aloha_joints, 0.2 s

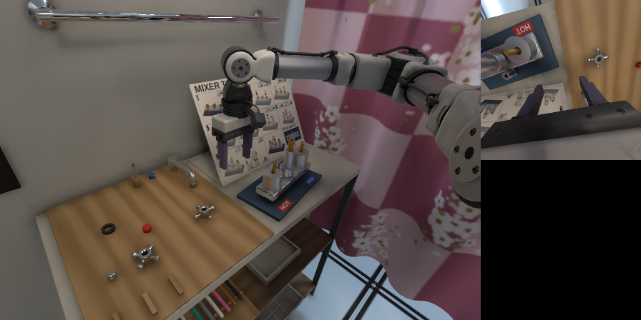R joints 50 91 -88 116 92 -92 55, 670 62 128, -2 -1 -100, -20 98 0, 69. Torso joints 658. Base. Camera 232 351 451, 70 -49 -53, -54 -84 5
[0.871, 1.580, -1.540, 2.032, 1.607, -1.607, 0.956, 0.63, 0.658, 0.000, 0.000, 0.000]

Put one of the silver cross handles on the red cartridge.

[0.757, 1.572, -1.577, 2.040, 1.584, -1.575, 1.096, 0.63, 0.654, 0.000, 0.000, 0.000]
